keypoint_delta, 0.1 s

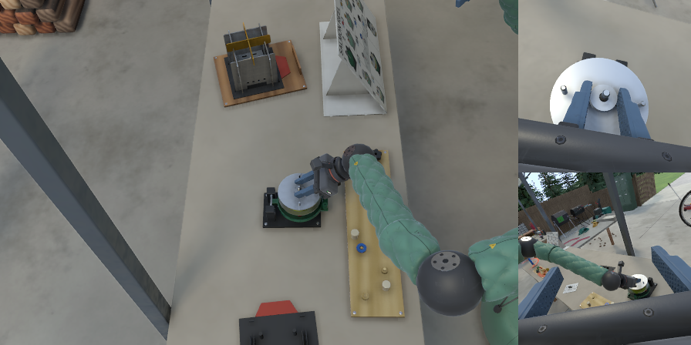R 334 923 1091, -74 7 -66, -66 12 75, 110. L -27 1354 831, -76 64 4, 5 0 100, 32. Camera 1484, -9 83 55, 99 10 0

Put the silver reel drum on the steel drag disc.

R500500500500500500500500500 L501507501499501488500501510
